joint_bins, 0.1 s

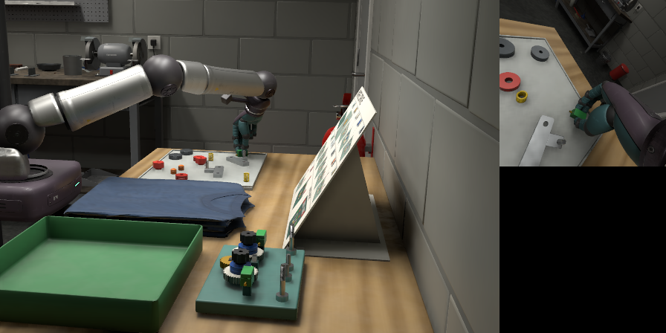R joints -25 70 46 37 -7 72 -77, 510 501 30, 0 0 -100, -50 87 0, 13, tips 15 32 125, 24 59 126, 6 60 126, -10 40 65, -21 39 59. Torso joints 566. Base. Camera 735 -1275 412, -11 97 -24, 99 12 2

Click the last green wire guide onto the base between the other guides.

128 127 128 127 128 129 128 0 128 128 128 128 128 128 128 127 128 128 128 128 128 128 128 128 128 128 128
